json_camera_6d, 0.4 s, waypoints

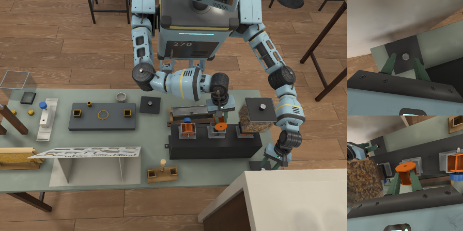R 210 21 1101, 17 66 73, -98 16 9, 26. L 461 252 1220, -22 72 66, -89 -42 17, 47. Base. Camera 1210, 8 -50 -86
{"right": {"position": [0.210, 0.021, 1.101], "rotation": [0.054, 0.732, -0.680, -0.984, 0.157, 0.090], "gripper": 0.026}, "left": {"position": [0.461, 0.252, 1.220], "rotation": [-0.398, 0.548, -0.735, -0.891, -0.423, 0.167], "gripper": 0.047}, "base": [0.000, 0.000, 0.000]}

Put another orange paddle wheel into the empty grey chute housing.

{"right": {"position": [0.209, 0.027, 1.117], "rotation": [0.055, 0.733, -0.678, -0.983, 0.158, 0.091], "gripper": 0.000}, "left": {"position": [0.460, 0.252, 1.221], "rotation": [-0.399, 0.548, -0.735, -0.890, -0.423, 0.167], "gripper": 0.047}, "base": [0.000, 0.000, 0.000]}
